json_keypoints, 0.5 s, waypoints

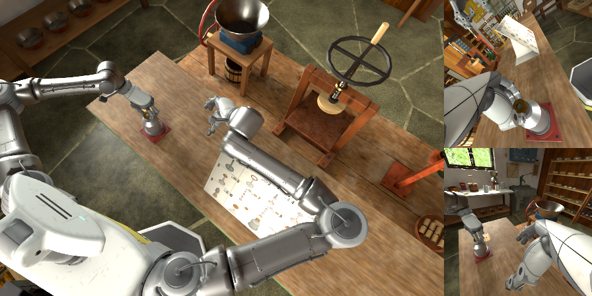R 564 -48 342, -21 45 -87, 90 43 0, 85, tips 10 0 134, 26 102 136, 7 101 135, -11 44 71. L 563 263 151, 1 1 -100, -13 99 1, 27, tips 15 -31 134, 25 -75 135, 6 -73 135, -11 -45 62. Base. Camera 155 -298 1155, 37 18 -91, 44 -90 0
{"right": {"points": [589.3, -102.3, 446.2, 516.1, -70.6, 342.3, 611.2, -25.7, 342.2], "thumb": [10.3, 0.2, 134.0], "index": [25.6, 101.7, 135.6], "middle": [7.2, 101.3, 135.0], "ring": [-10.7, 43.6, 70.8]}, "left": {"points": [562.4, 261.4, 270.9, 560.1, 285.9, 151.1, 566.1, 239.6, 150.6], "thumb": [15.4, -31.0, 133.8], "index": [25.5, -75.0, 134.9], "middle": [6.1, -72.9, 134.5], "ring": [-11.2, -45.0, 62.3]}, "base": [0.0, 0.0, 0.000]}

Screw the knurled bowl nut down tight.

{"right": {"points": [589.7, -102.9, 446.1, 516.3, -71.1, 342.2, 611.8, -26.1, 342.2], "thumb": [9.9, 0.3, 133.9], "index": [25.7, 102.3, 135.4], "middle": [7.2, 101.5, 135.0], "ring": [-11.3, 43.4, 70.3]}, "left": {"points": [562.6, 260.2, 271.8, 575.7, 269.8, 151.8, 550.4, 250.7, 151.7], "thumb": [15.5, -43.7, 130.2], "index": [24.6, -69.4, 133.8], "middle": [6.2, -67.8, 133.6], "ring": [-11.2, -46.0, 60.2]}, "base": [-0.1, 0.0, 0.000]}
